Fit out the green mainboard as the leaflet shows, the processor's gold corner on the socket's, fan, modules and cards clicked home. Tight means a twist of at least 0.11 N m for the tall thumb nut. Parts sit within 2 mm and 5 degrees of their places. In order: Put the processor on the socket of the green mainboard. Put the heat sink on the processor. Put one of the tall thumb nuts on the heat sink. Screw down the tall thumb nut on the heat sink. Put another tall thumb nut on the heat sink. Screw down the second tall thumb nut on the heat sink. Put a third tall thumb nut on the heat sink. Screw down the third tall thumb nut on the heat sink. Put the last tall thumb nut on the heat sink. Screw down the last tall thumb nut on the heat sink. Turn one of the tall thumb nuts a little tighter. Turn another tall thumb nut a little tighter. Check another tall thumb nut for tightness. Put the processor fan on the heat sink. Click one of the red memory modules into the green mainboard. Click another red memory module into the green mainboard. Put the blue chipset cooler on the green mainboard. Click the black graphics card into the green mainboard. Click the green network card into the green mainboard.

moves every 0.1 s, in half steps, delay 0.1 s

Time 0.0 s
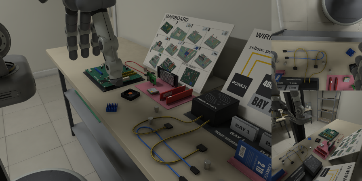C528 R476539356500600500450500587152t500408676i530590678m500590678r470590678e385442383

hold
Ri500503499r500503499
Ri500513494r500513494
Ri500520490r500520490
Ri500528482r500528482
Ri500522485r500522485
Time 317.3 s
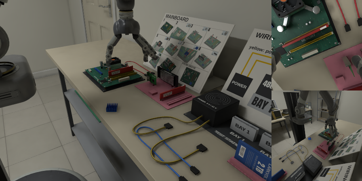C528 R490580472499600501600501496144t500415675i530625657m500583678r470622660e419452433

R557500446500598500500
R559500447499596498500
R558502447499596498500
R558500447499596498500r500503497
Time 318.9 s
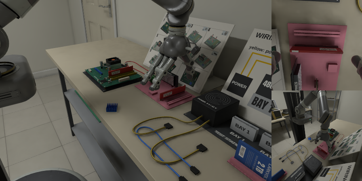C528 R534589432500600499414500448144t500415675i530625657m500583678r470623659e445478448

R500500500
R500500500500500500500
hold
hold
R498518501503500501500
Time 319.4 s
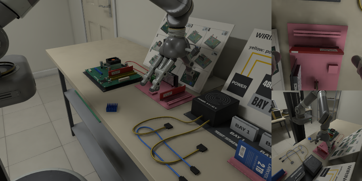C528 R534589432501600499414500448144t500415675i530625657m500583678r470625657e446478448

R497538499
R499544498501498502500
R500536500
R500520500
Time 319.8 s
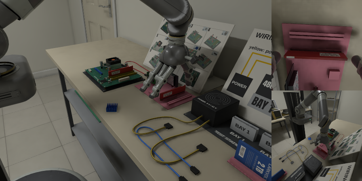C528 R534597432499600500415499447144t500415675i530625657m500583678r470625657e448481448

hold
hold
hold
Rt500506500m500495500
hold
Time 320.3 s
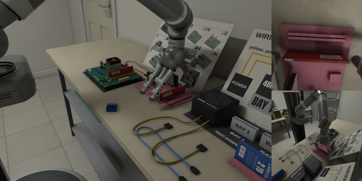C528 R534599432500600500415500447144t500415675i530625657m500582678r470625657e449482449

Rm500495500
Rt500503500m500495500
Rm500495500
Rt500502500m500495500
Rt500499500m500499500
Rt500505502i500497502m500492502r500499501
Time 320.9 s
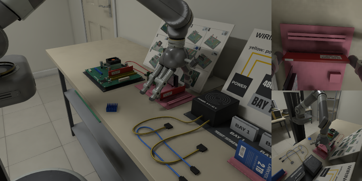C528 R534599432500600500415500447130t500421676i530625657m500574678r470625657e449482449

Rt500511503i500493506m500483503r500495504
Rt500515503i500493506m500477502r500491508
Ri500492506
Rt500515502i500492506m500477501r500492506
R500490500i500492506r500492506
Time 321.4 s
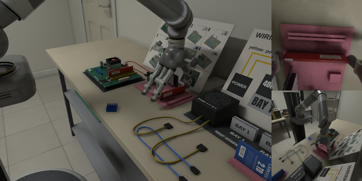C528 R534598432500600500415500447126t500422676i530616664m500572679r470617664e449482449

R500472500i500492505r500492506
R500448500i500492505r500492505
R498424501i500492505m500476501r500496503
R485416512i500492505
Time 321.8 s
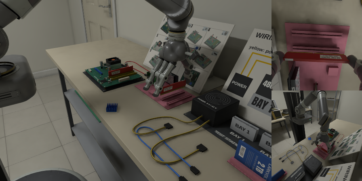C528 R534590432500600500415500447126t500423676i530607670m500572679r470607671e447479448

R460422536i500492504r500498501
R435444555i500494503r500500499
R419474570i500495502
R411496577i500496502
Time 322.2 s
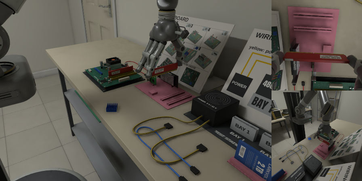C528 R523575441500600500415501448126t500423676i530598675m500572678r470602674e435469449

R409502577
R408500576
R408500576
R411502577
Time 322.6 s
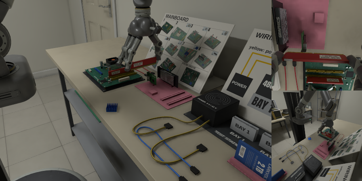C528 R503575458500600500415500448126t500422676i530595676m500571678r470602674e417461453

R413502576
R427516562
R451542541
R474560522
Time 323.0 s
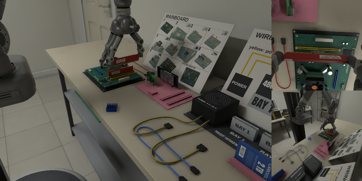C528 R485578473500600500415500448126t500422676i530595676m500571678r470602674e403458455

R490558508
R497540499
R501516497502502499500
hold
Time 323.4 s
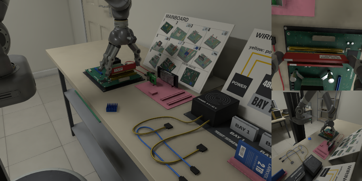C528 R483589475500600500415499448126t500422676i530595677m500571678r470602674e404462460

hold
hold
R500500500
hold
R500508500t500525503i500502499m500464500r500508495
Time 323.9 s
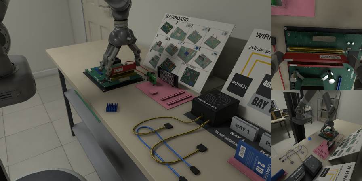C528 R483589475500600500414500448126t500422676i530595677m500571678r470602674e404462460

R500520500501498502500t500535502m500449496
R498524501t500536502i500501499m500448496r500506496
R500516500m500447496
R499508498i500499500
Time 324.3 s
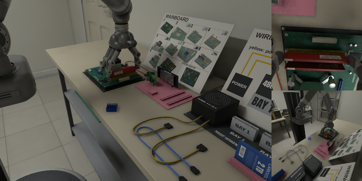C528 R483593475499600500415499447125t500423676i530596676m500571678r470606672e406463461

R500510500
R500512500
R498514501
R498516501
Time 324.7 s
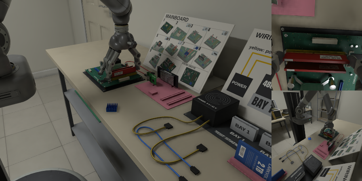C528 R483594475499600501415500448125t500423676i530595676m500571678r470604673e406464462

R500518500
R499520498
R498522501
R498518501
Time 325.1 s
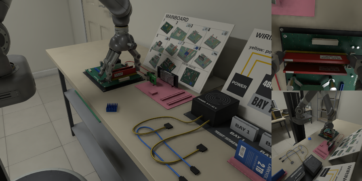C528 R483595475500600501415500448125t500423676i530595676m500572678r470604673e407465462

R498518501
R498514501
R498506501
R498504501
R498504501
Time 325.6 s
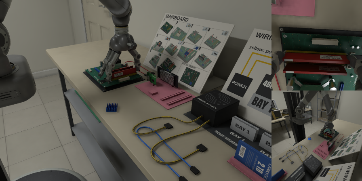C528 R483595475499600501415500447125t500423676i530595676m500572678r470604673e407465462

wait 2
R498502501
Rt500526502m500459499r500503498
R500502500t500509502m500486502r500501499
Rt500499500m500501500r500501500
Rt500498500m500502500
Rt500497500m500503500
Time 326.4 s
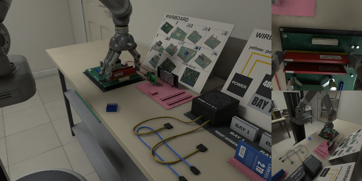C528 R483595475499600501415500447127t500422676i530595676m500573678r470602674e407465462

Rt500496501m500503501r500501499
Rt500494500i500514493m500507500r500511493
Rt500496500i500517491r500514490
R500494500t500501499i500528482m500496499r500519485
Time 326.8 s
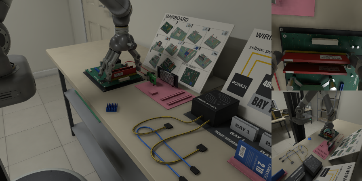C528 R483595475499600500415500447137t500417677i530597675m500578679r470605672e407465462

R500472500t500510500m500489500
R499450496500496500500m500488500
R496444478500476500500m500494500
R494452460498452501500t500505500m500503500
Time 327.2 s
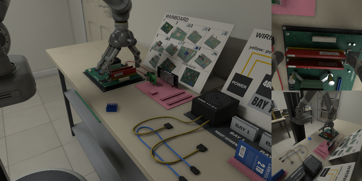C528 R482589474499600501416500446125t500423676i530624658m500571678r470618662e405462459

R493474439498428501500t500505499
R490492425497412503500t500508499m500505500
R488500419497406503500t500509500
R488500419498406501500t500509500
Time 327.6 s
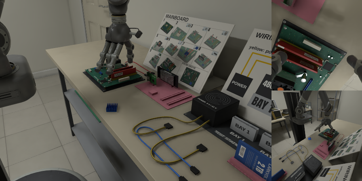C528 R481583462499600499454498411121t500429676i530625657m500573678r470619662e405453445

R488500419497406499500t500508500
R489500421496406499500
R489500421496406499500t500504500
R489500421497406499500t500503500
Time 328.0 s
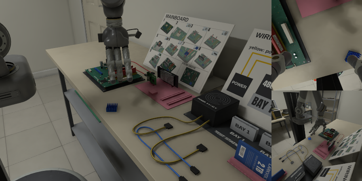C528 R478583443501600497527497404113t500438676i530625657m500574678r470619662e406447430

R489500423497412499500t500504500
R489500428497416499500t500504500
R491500433497420499500t500504500
R492502437499426498500t500503500
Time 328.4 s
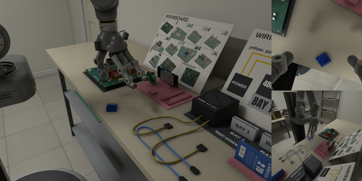C528 R476583426504600497583495444109t500441676i530625657m500574678r470619662e404443417

R493510445500438500500t500503500
R494520460498454501500
R496530476497472499500t500503500
R498538488500488500500
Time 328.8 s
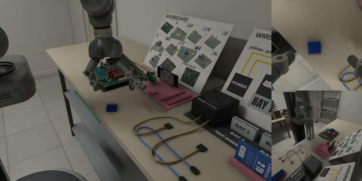C528 R474585414506600500599494489106t500444676i530625657m500574678r470619662e404442412

R499538496500496500500t500498500i500499501m500488501r500504496
R502538499t500493500i500500499m500497500r500506495
R500528500t500501500m500490500
R500512500t500504500m500490499
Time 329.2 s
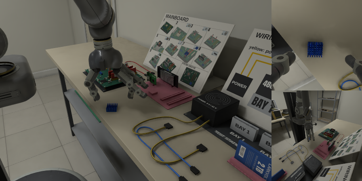C528 R474594413506600500600494496100t500444676i530624658m500568679r470619662e412445416

Ri500503497r500503497
Rt500505500m500489500
Rt500504500m500488500
Rm500488500
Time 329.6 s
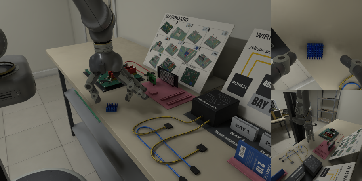C528 R474595413506600500600494496087t500447676i530620661m500558678r470623659e413445416

Rt500506500m500488500
Rt500511500i500504496m500488500
R498506501t500511500m500490500
R497512499t500508499i500503498m500487498r500502498
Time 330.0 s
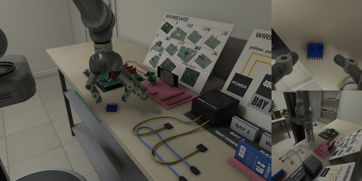C528 R474595413506600500600494496068t500452676i530621661m500544678r470621660e413445416

R499518498t500501500i500504497m500499500r500503497
R499520498t500503500i500504496m500497500
R500522500t500509498i500499500m500490498r500501499
R500524500t500501500i500502498m500499500r500504496
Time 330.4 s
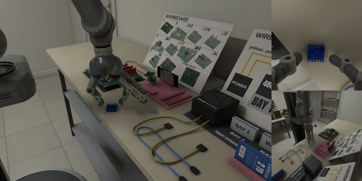C528 R474599413506600500600494496054t500459676i530623659m500536678r470620661e416447418

R500518500t500504500i500502498m500495500r500503497
R500506500500500500500t500503501i500506495m500499502r500505495
Rt500511501m500497501
Rm500496500
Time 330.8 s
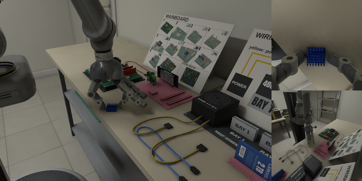C528 R474602413506600500600494496044t500464676i530620661m500531678r470619662e420448419

Rt500505500m500495500
Rm500499500
Rt500503499i500499501m500495499r500504496
Rt500506498i500495505m500491497r500499500
Ri500490508r500496503
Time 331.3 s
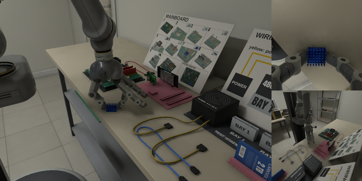C528 R474602413506600500600494495036t500469676i530624657m500528678r470619662e420448419

Rt500507498r500494504
R502486499i500492506m500492498r500496503
R500462500i500492506r500498501
R498434505500494500500i500492505
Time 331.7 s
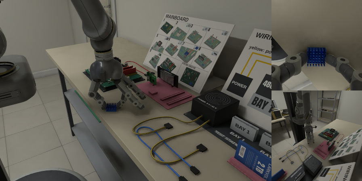C528 R474601413506600500600494495033t500470676i530615665m500527678r470608670e419448418

R497418514500484500500i500492505r500501499
R491432535500460500500i500493504
R485460559498430501500i500492504
R483482572498414501500
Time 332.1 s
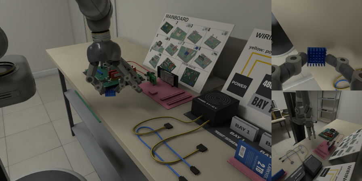C528 R473586417507600501599493511033t500470676i530606671m500527678r470604673e404442411

R481494577501410502500i500494503r500504497
R481500577501408502500i500494503
R481500577500408500500
R479500578500408500500
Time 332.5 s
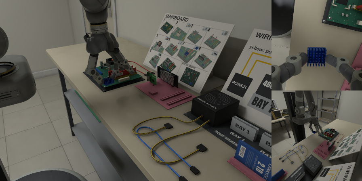C528 R468584433504600504569494572033t500470676i530598675m500527678r470602674e401442411

R479500578501408502500
R482500579503408501500
R481500577503408501500
R481506573501414502500
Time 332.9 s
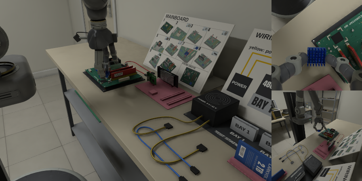C528 R464584451500600505503495600033t500470676i530595676m500527678r470602674e403443416

R483516566500424500500e520510537
R490532544502450499500
R493542517503480501500
R498534501503496501500
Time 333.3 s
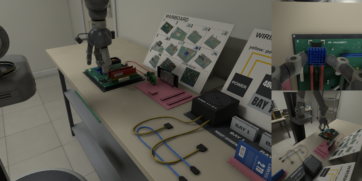C528 R460587465497600504450495586033t500470676i530595676m500527678r470602674e408445423

R501514497502500499500
hold
hold
R500498500
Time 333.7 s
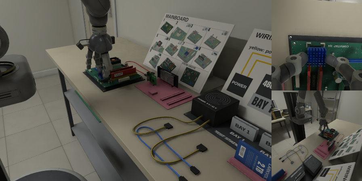C528 R460592465497600505448494585033t500470676i530595676m500527678r470602674e411446426

hold
R500500500m500491497
R502508499t500513496i500504498m500482494r500509494
R502516499501502502500t500520494m500471489
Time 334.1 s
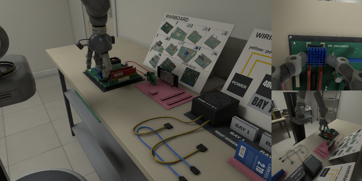C528 R460592465497600505448494585033t500470676i530595676m500527678r470602674e411446425

R500518500t500521492i500502499m500469487r500507495
R500514500t500521493i500499500m500468487
R500510500i500498501r500503498
R500508500i500498501
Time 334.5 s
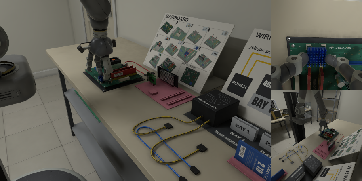C528 R460596465496600505449493586031t500472675i530597675m500527677r470604673e413448427

R500506500i500498501
R500506500
R500508500
R500510500
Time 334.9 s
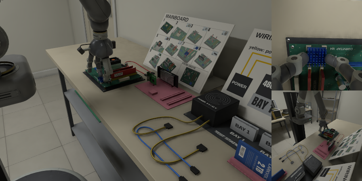C528 R460597465496600505449493586031t500472675i530595676m500526677r470604673e414448428

R500512500
R501512502
R501516502
R501518502
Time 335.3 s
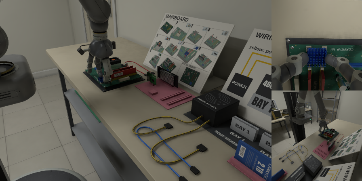C528 R460598465496600506449493586031t500472675i530595676m500526677r470604673e415448428

R501520502
R501522502
R501524502
hold
R499516503
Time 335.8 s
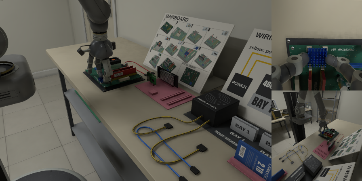C528 R460598464497600505449494586031t500473675i530595676m500527677r470604673e415449429

R499506503
R499502503
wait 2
R501502502
R501500502t500515495m500476492r500503498
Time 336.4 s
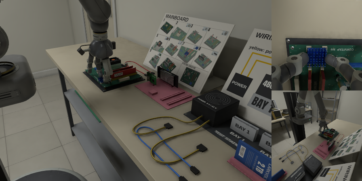C528 R460598465496600505449493586031t500472675i530595676m500527677r470604673e415449428

Rt500505499m500492498r500501499
Rt500499500m500501500r500501500
Rt500498500m500502500
Rt500497500m500503500r500502499
Rt500496500m500504500
Rt500493500i500514492m500505500r500510493
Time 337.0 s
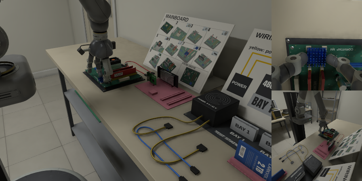C528 R460597465496600505449493586036t500470675i530595676m500529678r470604673e415448428

Rt500492500i500519489r500510493
Rt500491501i500520488r500515488
Rt500491501i500518488r500510492
R502498499t500491501r500510492
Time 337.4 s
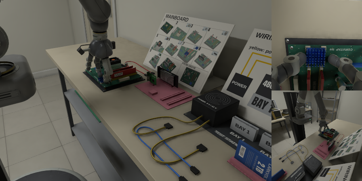C528 R460597465496600505449493586043t500467675i530611667m500534678r470614666e415448428

R504486499t500491502i500508494
R502472499i500503497
R500466500t500501501r500501499
R500470500498500501500t500504500i500502498
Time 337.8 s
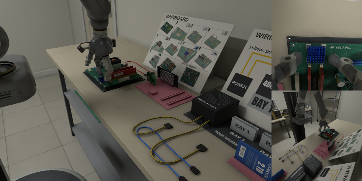C528 R460594465496600506449493586052t500458676i530623659m500534678r470624658e412447426

R500484500i500505496
Rt500504499r500501499
Ri500503497
hold
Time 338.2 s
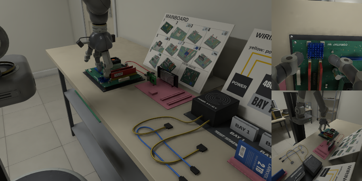C528 R460590465496600505449494586049t500462676i530624657m500534678r470624657e410446424

Rt500501500m500501500
Rt500492503i500495504m500509503r500495504
Rt500474506i500485512m500527505r500485512
Rt500456503i500473517m500539503r500474517
Rt500452498i500471518m500547498r500472517
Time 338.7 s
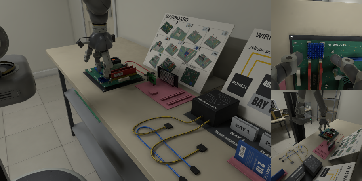C528 R460590465496600505449494586063t500456678i530620661m500543681r470620661e410446425

Ri500478511r500478511
hold
Rt500491497m500506498
hold
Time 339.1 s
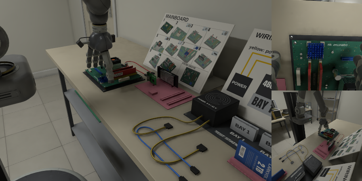C528 R460590465496600505449494586152t500411678i530591678m500589679r470592677e410446425

R500494500t500502498i500495500m500497499r500495500
R500470500t500511499i500487500m500489499r500487500
R504440501500502500500r500488500
R523420498500514500500t500510500i500489500m500490500r500488500
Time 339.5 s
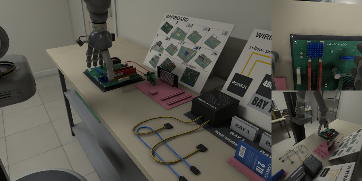C528 R460587465496600505449494586149t500413676i530584678m500585679r470585678e408445423

R547420496500528500500t500508500i500488500m500489500r500488500
R580450492500548500500t500507500i500488500m500488500r500488500
R607484491501566502500t500506500i500488500m500489500r500488500
R621500493501574502500t500507499i500488500m500489500r500488500
